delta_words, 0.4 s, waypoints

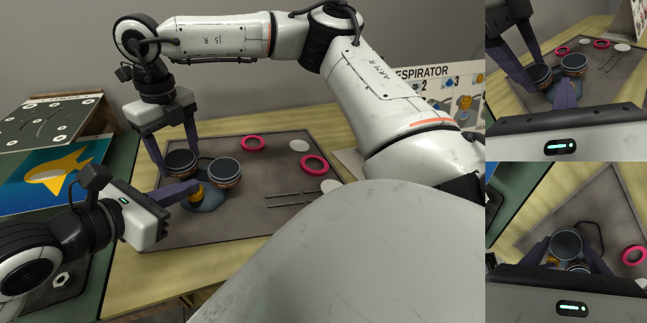R -157 313 339, 0 100 0, 61 0 79, 83. L -113 322 265, 47 47 75, 84 1 -54, 0. Base. Head -44 43. Camera 413, 0 68 73, 100 0 0

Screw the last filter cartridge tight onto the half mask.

R down 10 away 1 tipaway 0 close 10 L left 1 down 14 tipnear 2 tipleft 1
